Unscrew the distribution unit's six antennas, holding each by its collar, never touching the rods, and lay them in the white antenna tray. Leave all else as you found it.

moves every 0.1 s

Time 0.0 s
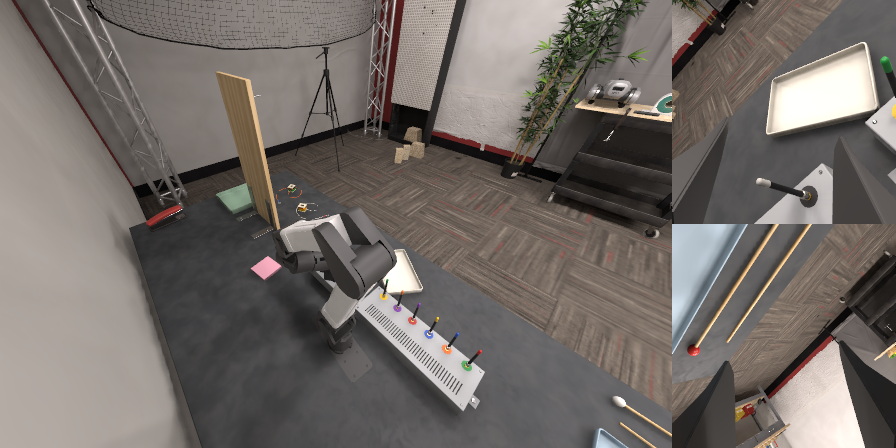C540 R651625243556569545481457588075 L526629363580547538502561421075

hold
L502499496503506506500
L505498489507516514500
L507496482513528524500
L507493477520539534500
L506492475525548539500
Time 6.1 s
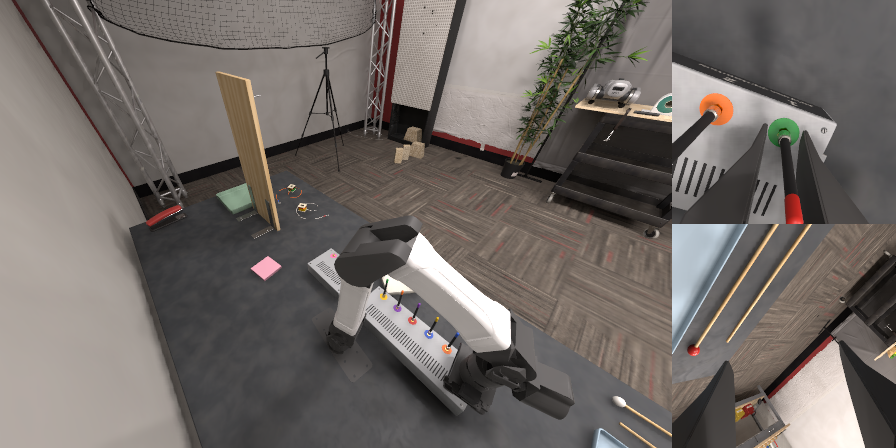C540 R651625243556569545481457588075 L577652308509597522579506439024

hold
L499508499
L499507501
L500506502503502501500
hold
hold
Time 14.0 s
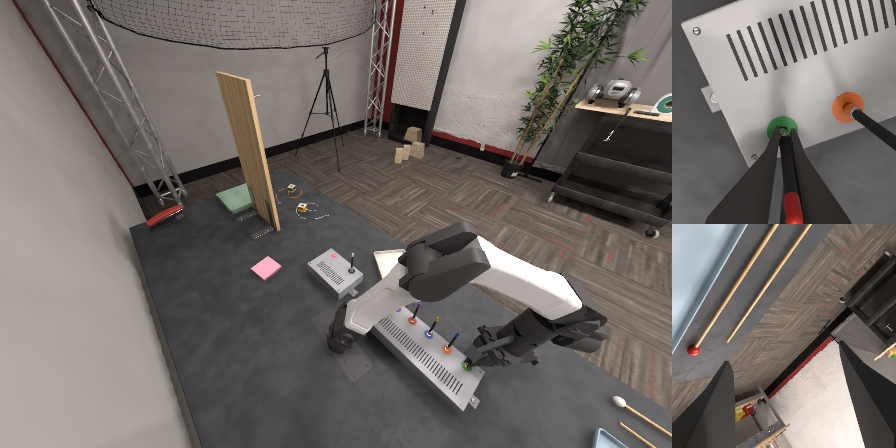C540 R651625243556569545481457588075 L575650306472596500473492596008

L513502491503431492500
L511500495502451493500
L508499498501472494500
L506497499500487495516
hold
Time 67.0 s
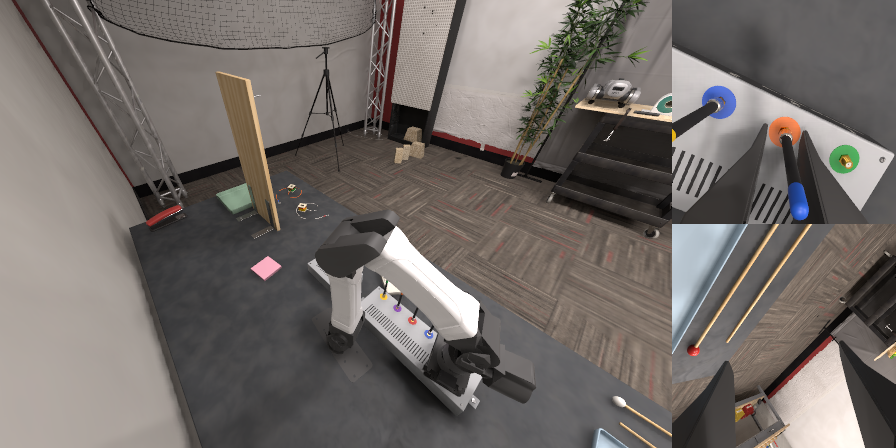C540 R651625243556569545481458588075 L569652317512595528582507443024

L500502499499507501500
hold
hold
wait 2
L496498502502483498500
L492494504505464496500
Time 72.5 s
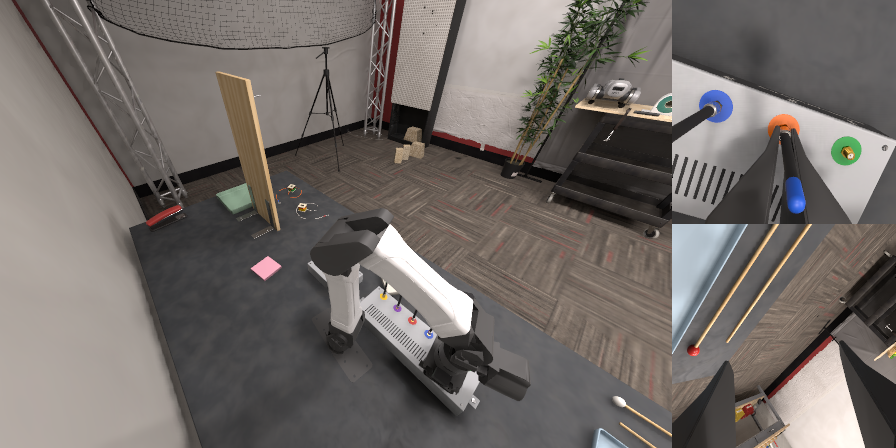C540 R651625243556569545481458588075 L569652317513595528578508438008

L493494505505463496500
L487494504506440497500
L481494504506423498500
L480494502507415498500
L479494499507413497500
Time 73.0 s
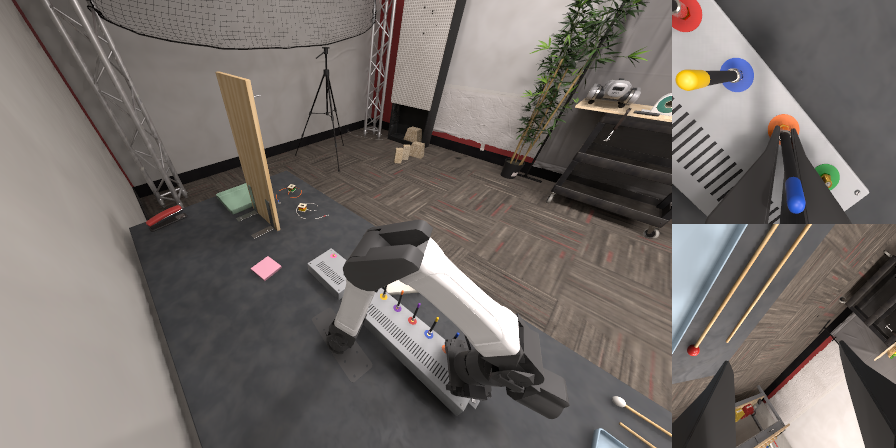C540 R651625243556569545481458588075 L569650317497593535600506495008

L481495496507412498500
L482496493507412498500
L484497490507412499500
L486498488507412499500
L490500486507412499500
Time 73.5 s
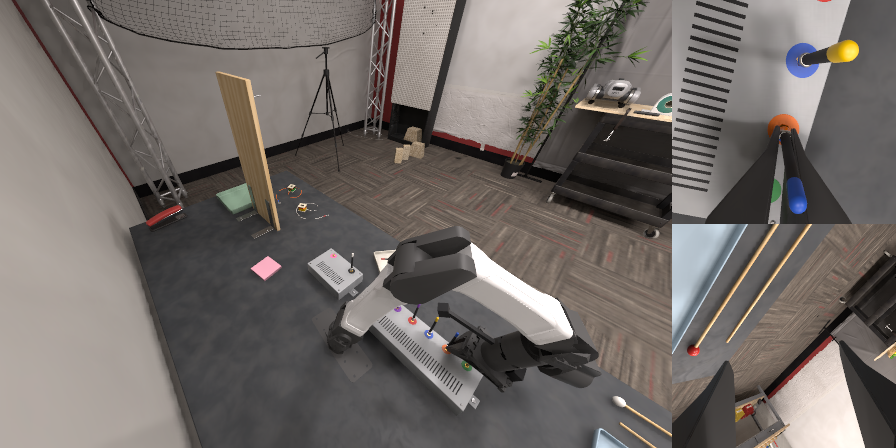C540 R651625243556569545481458588075 L568649316472593524563499578008

L494501485506411499500
L498500484505411497500
L501500484504411495500
L505501483504411495500
L508502484504413495500
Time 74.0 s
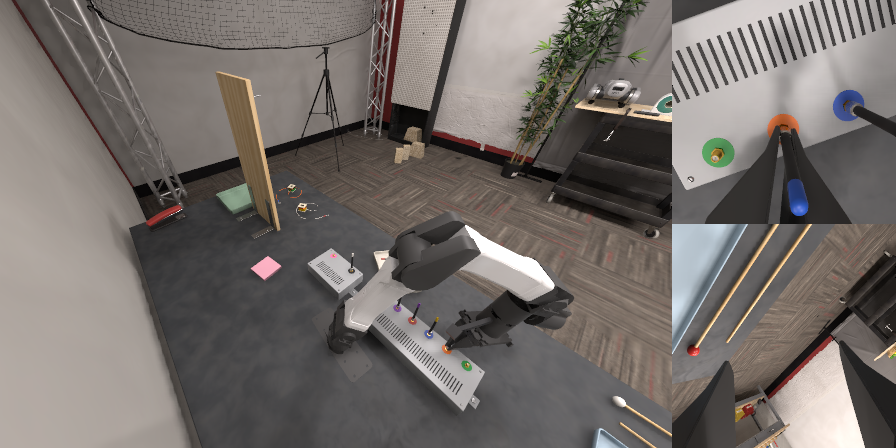C540 R651625243556569545481458588075 L567650315465594497472493596008

L508502487503425494500
L507502490502440495500
L505501493501462496500
L502499496500481497516
L502498497499492498500
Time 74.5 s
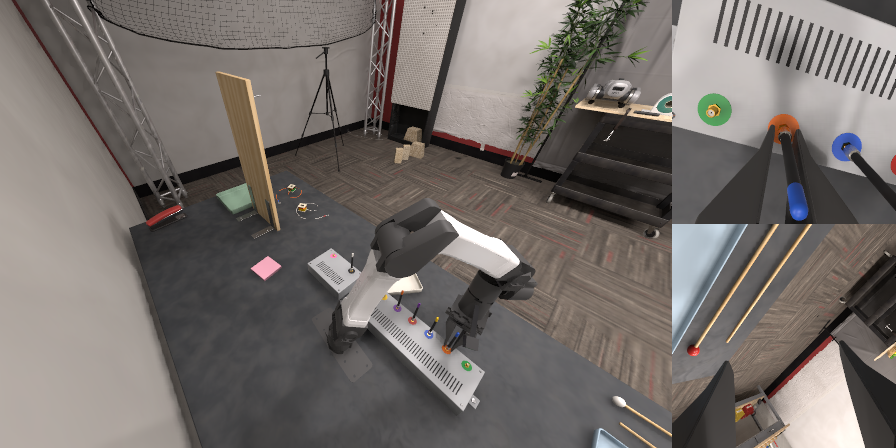C540 R651625243556569545481458588075 L567651314473595484426490566023

L501498497499497498500
hold
L500497497499502499500
L494496500498519503500
L490495504498539507500
L492494508496560507500
L498495512495575507500
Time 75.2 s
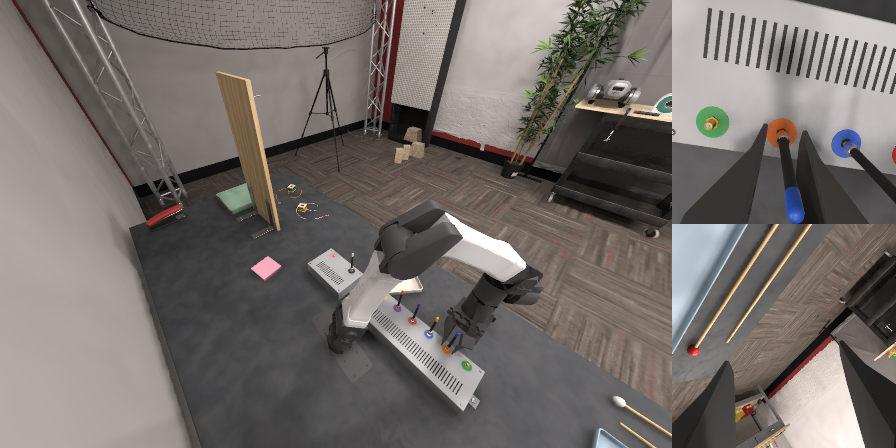C540 R651625243556569545481458588075 L567650314469594488441490580024

L501495515495583506500
L504493516495585505500
L507491516496587503500
L510491514497587502500
L512494513498587503500
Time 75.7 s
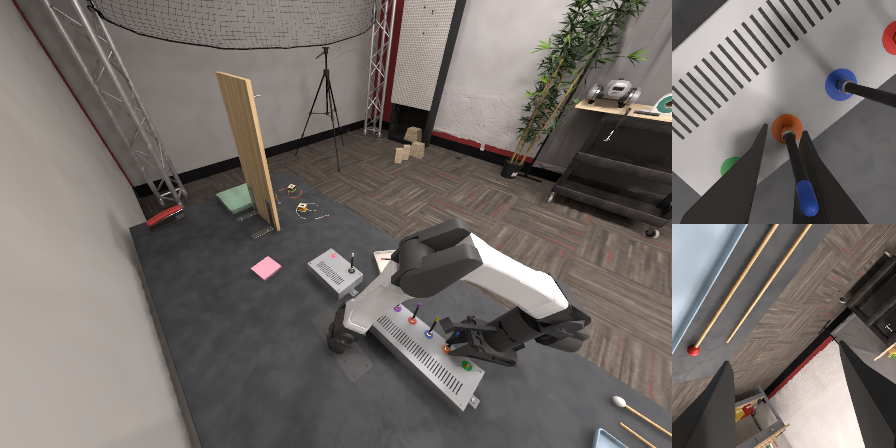C540 R651625243556569545481458588075 L568649315467594511518494598024

L514496511498587503500
L515498509498587503500
L517499507499587503500
L520500504499588502500
L521502501499589502500
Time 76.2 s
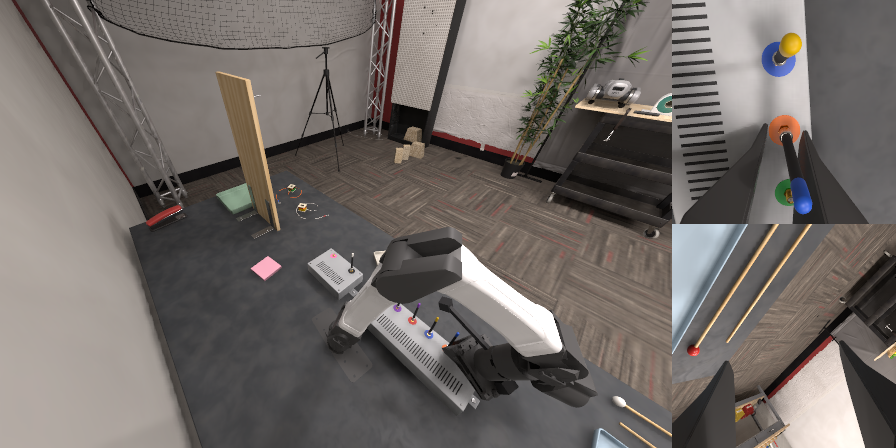C540 R651625243556569545481458588075 L568650317486593533594502534024

L521503499499590503500
L520502496498588503500
L515504496497575503500
L509504495496559502500
L504503497497537502500
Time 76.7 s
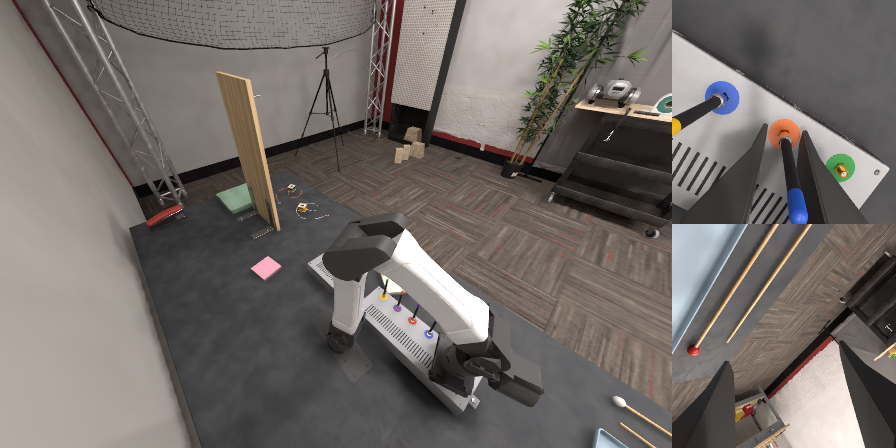C540 R651625243556569545481458588075 L569652317508595531589507455024

L500502499498518501476
L499502499499507501500
hold
hold
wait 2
L495498503502482498500
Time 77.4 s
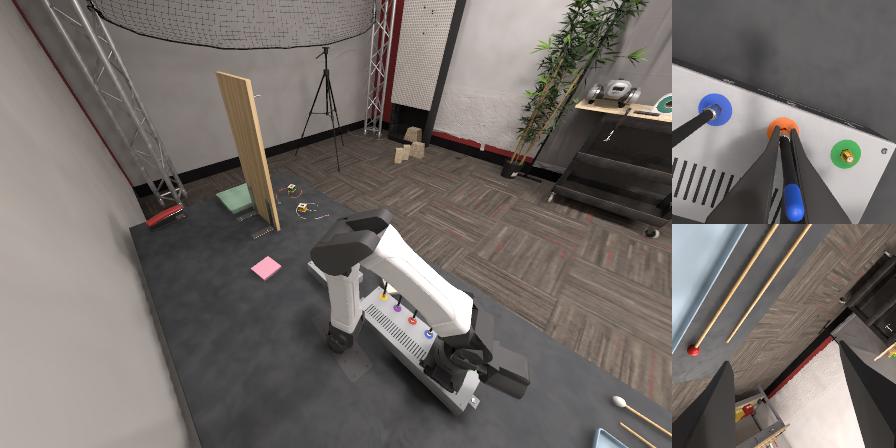C540 R651625243556569545481458588075 L569652317513595528578508438008

L492494505505463497500
L486493505506440497500
L480493504507423499500
L478494502507415498500
L479494498507413497500
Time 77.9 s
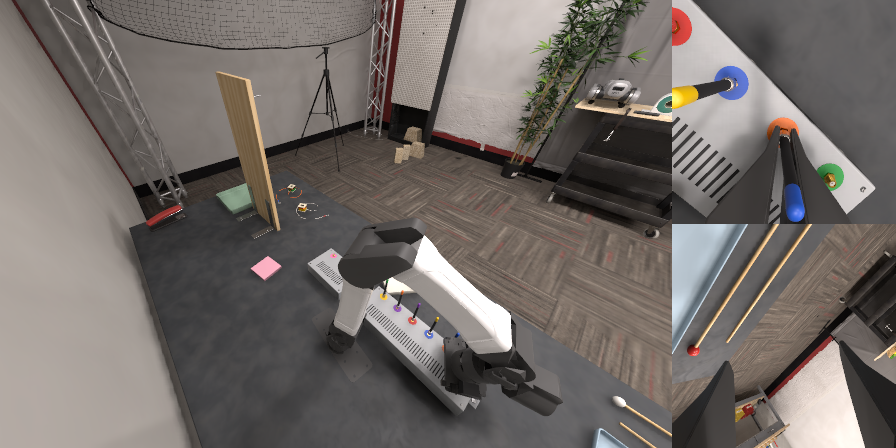C540 R651625243556569545481458588075 L569650317499593536599507486008

L480495495507412497500
L482496491507412498500
L484497489507412499500
L488498486507412499500
L492500485507412499500
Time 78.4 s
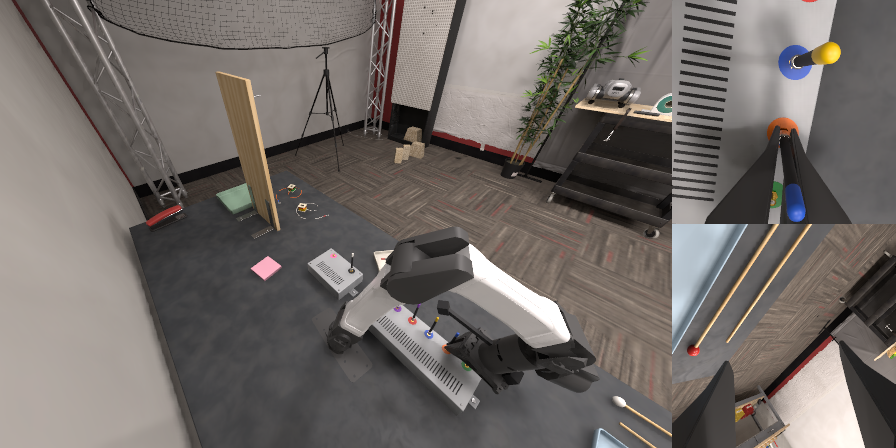C540 R651625243556569545481458588075 L568650317473593526570500571008

L496501483506411498500
L500501483505411495500
L504500483504411493500
L508501483505411493500
L511502484505413493500
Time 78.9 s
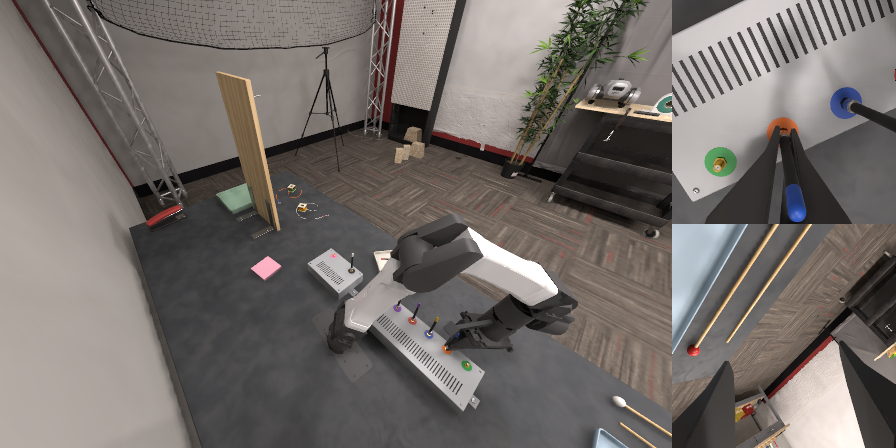C540 R651625243556569545481458588075 L567650315463593502491494599008

L510502487504425493500
L509502491503440494500
L506501494502462495500
L504499497501481497516
L503498498
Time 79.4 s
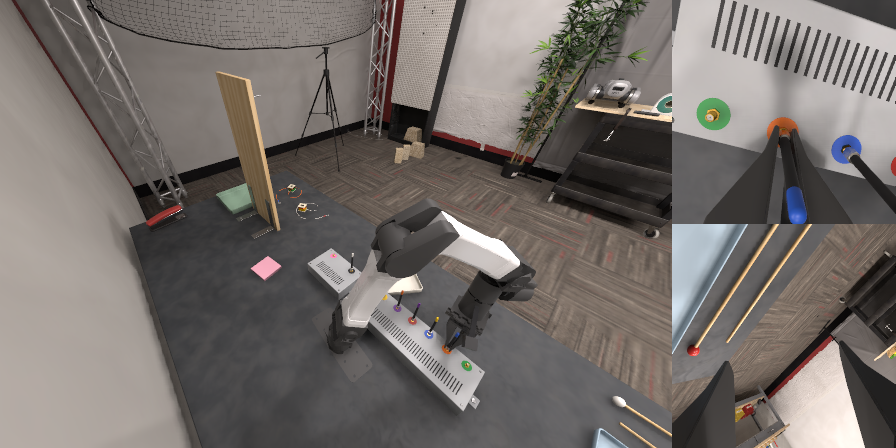C540 R651625243556569545481458588075 L567651314473595483426490567019

hold
hold
L500497498499502498500
L495496501498519502500
L491494505498539506500
L493493509496560507500
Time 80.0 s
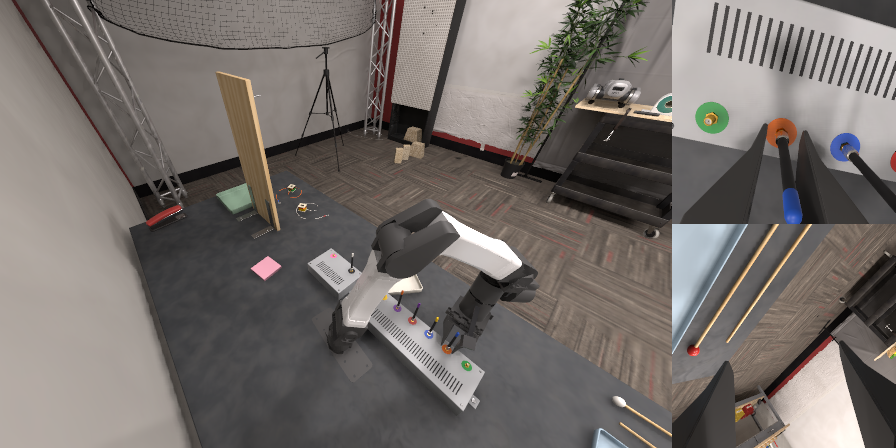C540 R651625243556569545481458588075 L566651314472595485431491571024

L499494512495576507500
L501495514495583506500
L503494517495586506500
L505492516496587504500
L509492515497587502500
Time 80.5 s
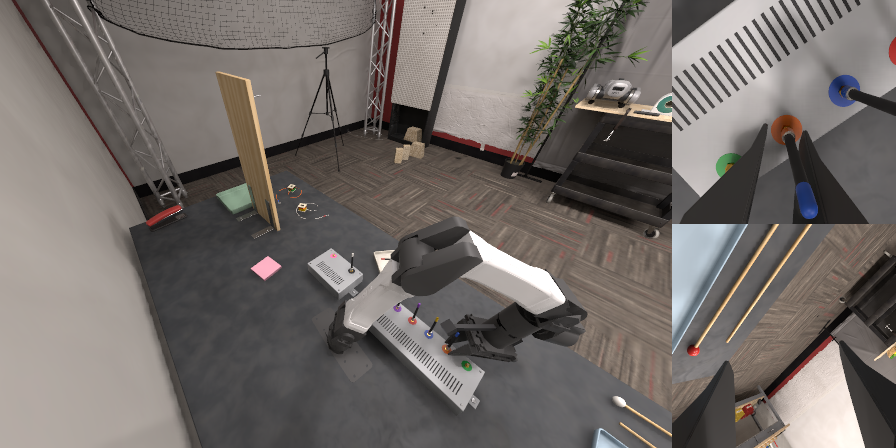C540 R651625243556569545481458588075 L568649315467594511518494598024

L512495513498587503500
L514497511498587503500
L515498509498587503500
L518498506498588502500
L520499503498588502500
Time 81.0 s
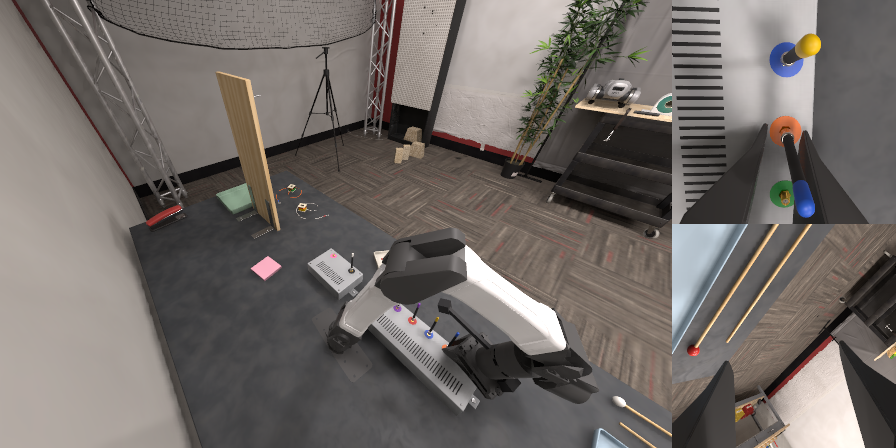C540 R651625243556569545481458588075 L568650316483593532590502543024

L520500501499589502500
L520501498499590503500
L519503496499588504500
L514504495497575503500
L509505495496559503500
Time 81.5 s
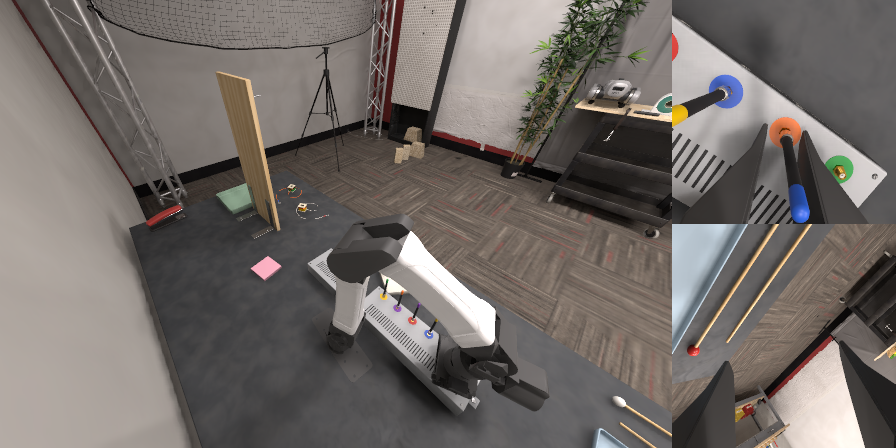C540 R651625243556569545481458588075 L569652317508595531589507455024

L504504497497537502500
L501503498498518501476
L500503498498507500500
L499503499
hold
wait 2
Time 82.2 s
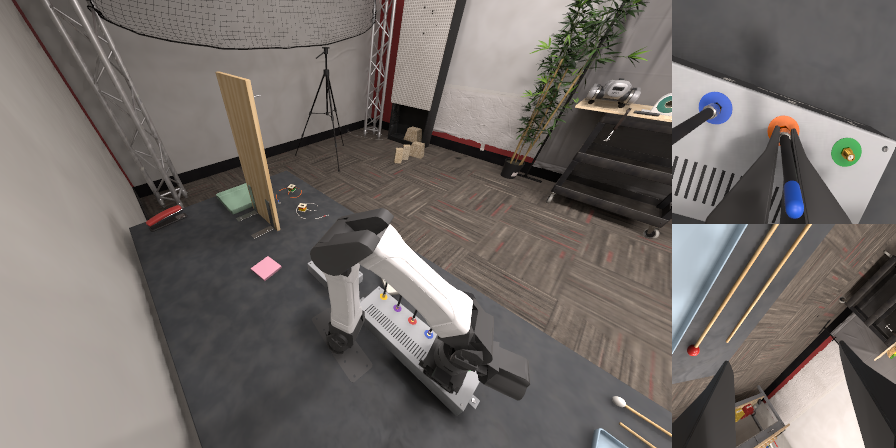C540 R651625243556569545481458588075 L569652317513595528578508438008

L496498502502482498500
L493495505505463496500
L487494505506440497500
L481495505506422498500
L480494503507414498500
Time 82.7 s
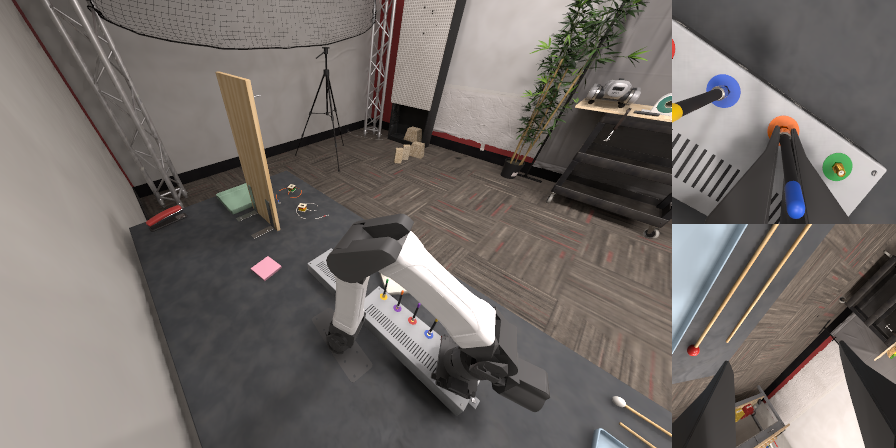C540 R651625243556569545481458588075 L569651317505594534594507467008

L479494499507412497500
L481495496507411498500
L482496493508412498500
L484497490508412499500
L487498488508412499500
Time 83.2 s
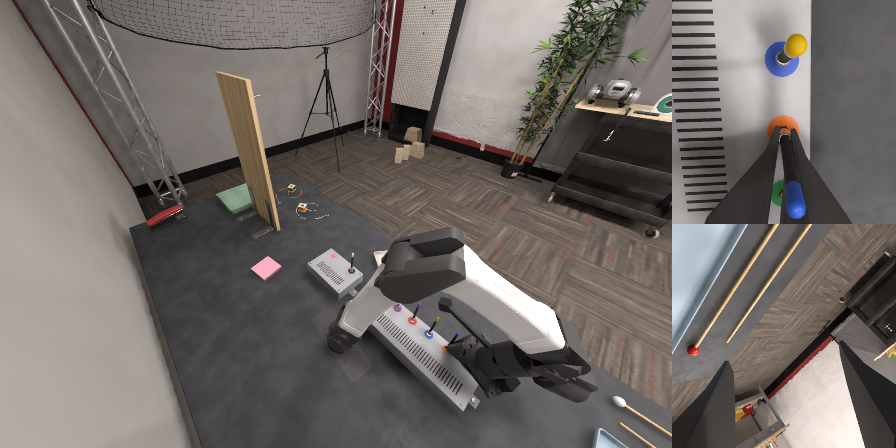C540 R651625243556569545481458588075 L568650317480593531587502549008

L491500486507412499500
L495501484506411498500
L499500484505411496500
L502500483504411494500
L506501483504411494500
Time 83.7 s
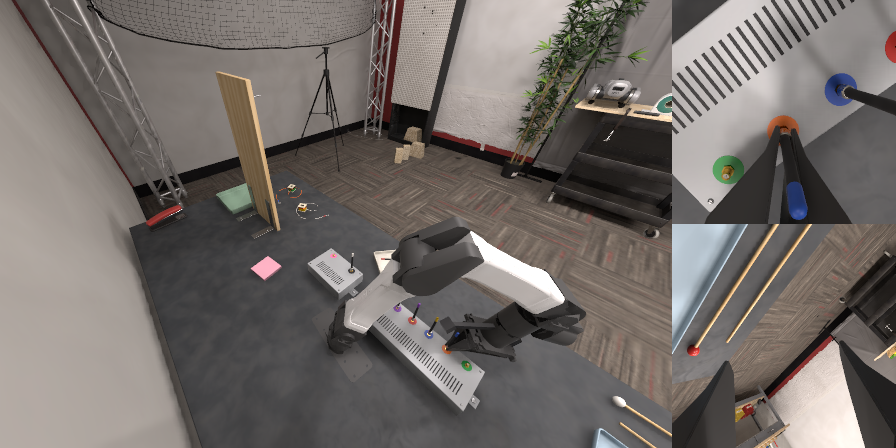C540 R651625243556569545481458588075 L567650315464593505500495600008

L509502484505413494500
L509503487504425494500
L508503491503440495500
L505501494502462496500
L502499496501481497516
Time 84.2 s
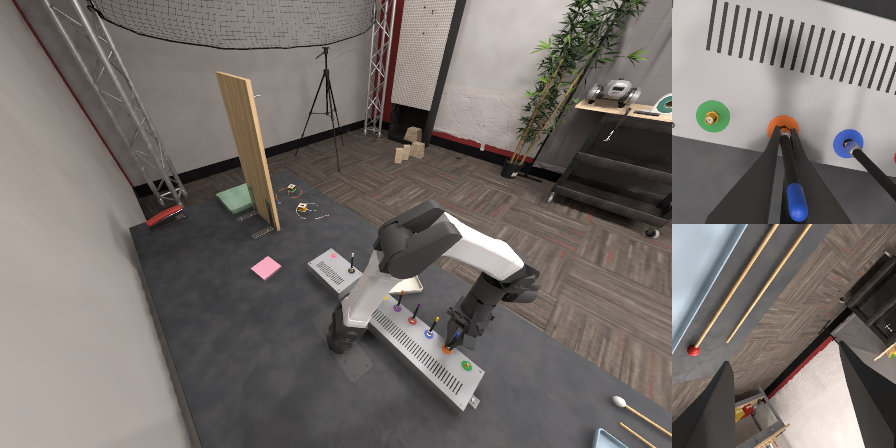C540 R651625243556569545481458588075 L567651314471595485432491573008

L502498497
L501497497499497498500
L501497497
L500497498499502499500
L495496501498519502500
L490494505497539506500
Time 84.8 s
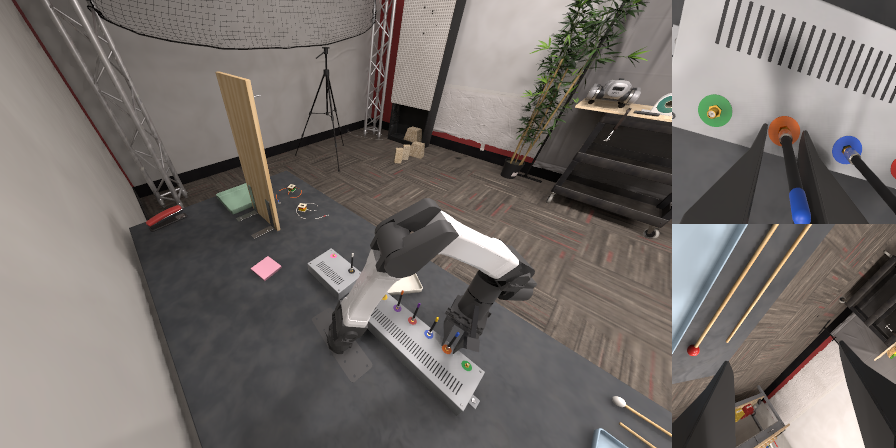C540 R651625243556569545481458588075 L567651314473595484425490566024

L493493509496560507500
L498494512495576507500
L501495515495584506500
L503494516495587506500
L506492516496587504500
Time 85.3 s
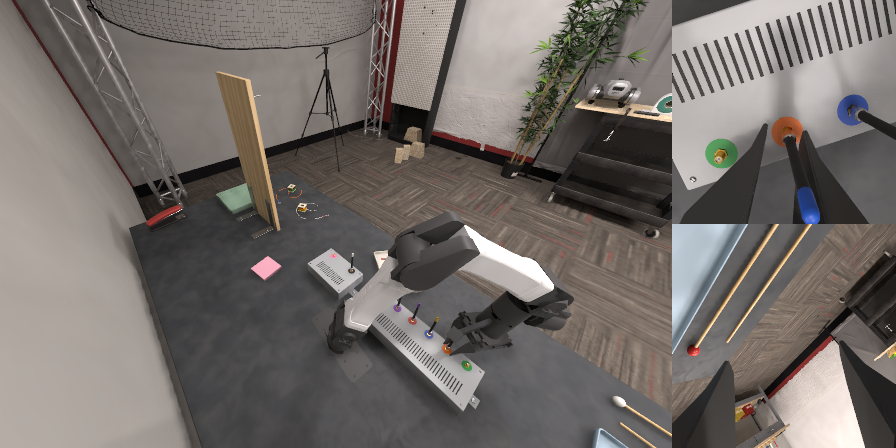C540 R651625243556569545481458588075 L567650315466594503489493599024

L510493514497588503500
L513495512497588503500
L515497510498588504500
L516499509498588503500
L518498506499588502500
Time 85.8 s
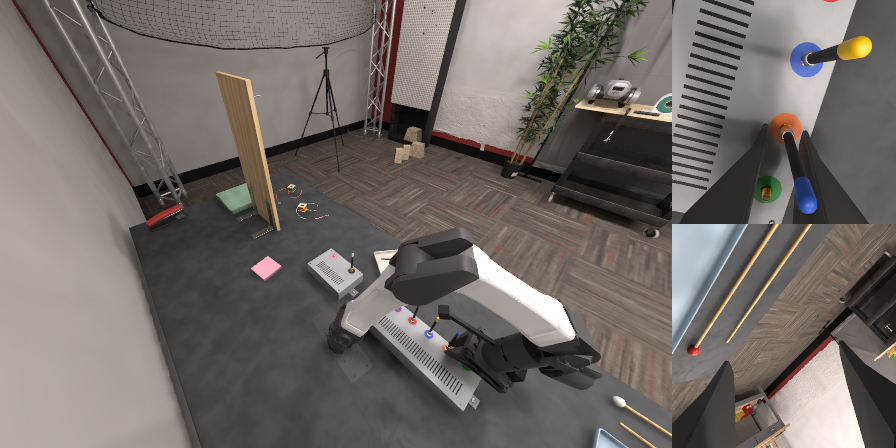C540 R651625243556569545481458588075 L568650316474593526569499573024

L520499504498588502500
L521499500499589502500
L520501497499590503500
L518503495499588503500
L513505495497575503500
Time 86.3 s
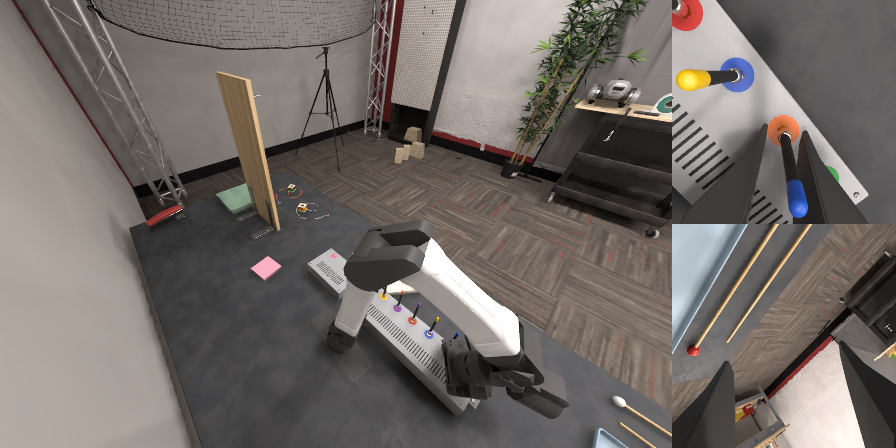C540 R651625243556569545481458588075 L569651317499594534599505487024

L507505495496559503500
L504503497497537502500
L500502498498518501476
hold
hold
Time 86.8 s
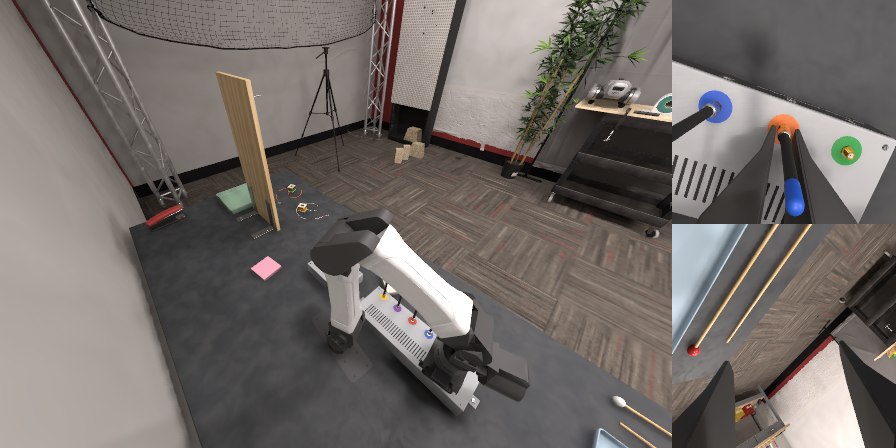C540 R651625243556569545481458588075 L569652317513595528577508437008

L498502499498500500500
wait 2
L496498502502482498500
L493494504505463496500
L487494504506440497500
L482494504506422498500
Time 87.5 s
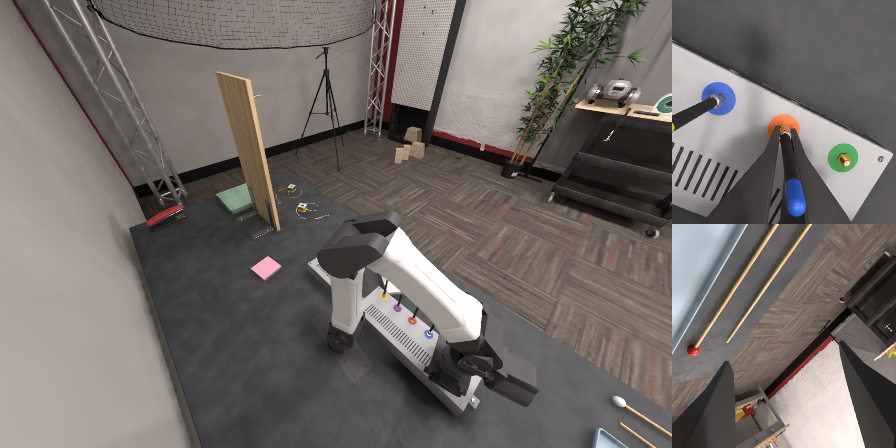C540 R651625243556569545481458588075 L569651317509594532588507453008

L480495502507414497500
L480495499507412497500
L480495496507412497500
L481495493507412498500
L483496491507412499500
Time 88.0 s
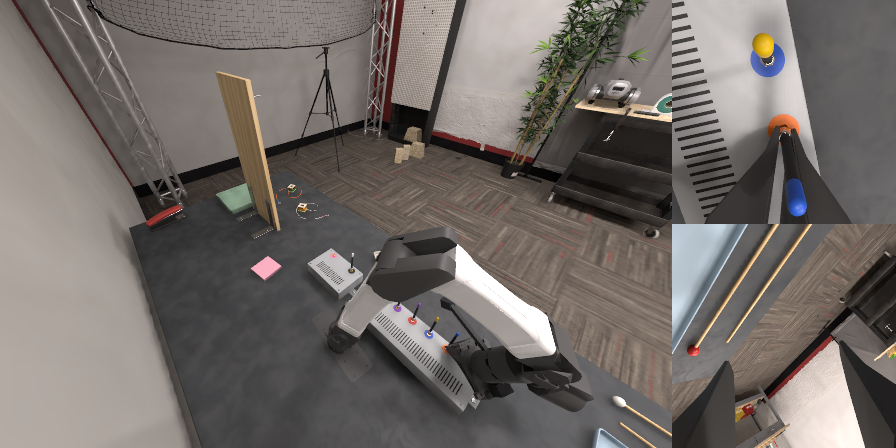C540 R651625243556569545481458588075 L569650317486593534595503532008

L486497488507411499500
L490499486507411499500
L494501484506411499500
L498500484505411497500
L502500483504411495500
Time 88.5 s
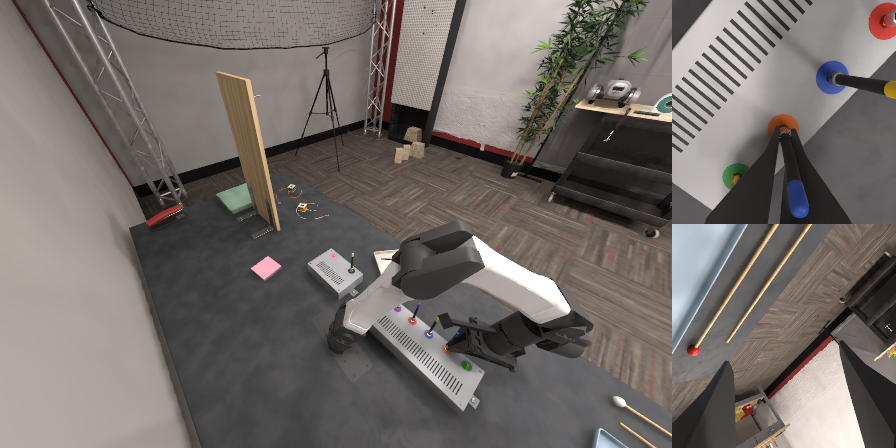C540 R651625243556569545481458588075 L568650316467593514529496596008

L506501484504410495500
L509502484504412494500
L509502487504424494500
L507502490503440495500
L505500493502462496500
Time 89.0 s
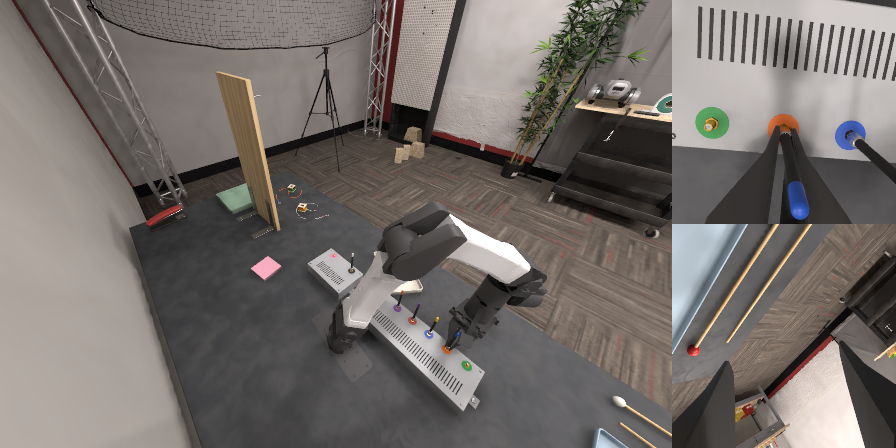C540 R651625243556569545481458588075 L567651314470594486436491576008

L502498496500480497516
L502498496499491497500
L501497497
L501497497499498498500
L500497498499502498500
L495495501498519502500
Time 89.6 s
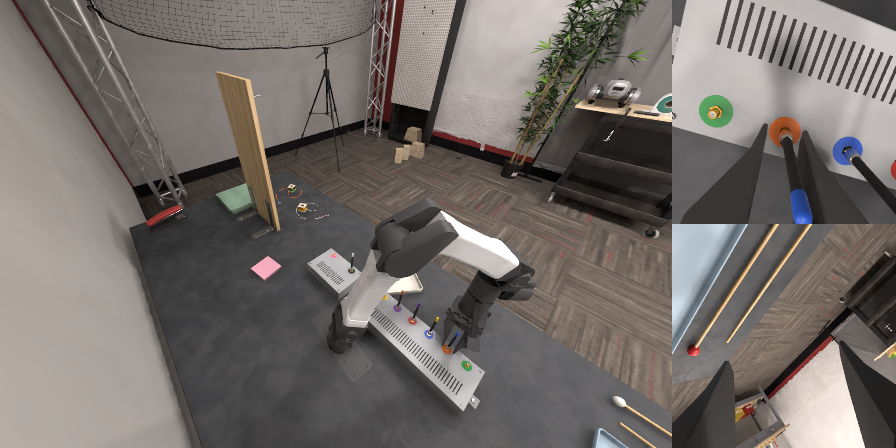C540 R651625243556569545481458588075 L567651314473595483425490565024

L490494505497539506500
L493493509496561507500
L498495512495576507500
L501496514495584506500
L503494516495586505500
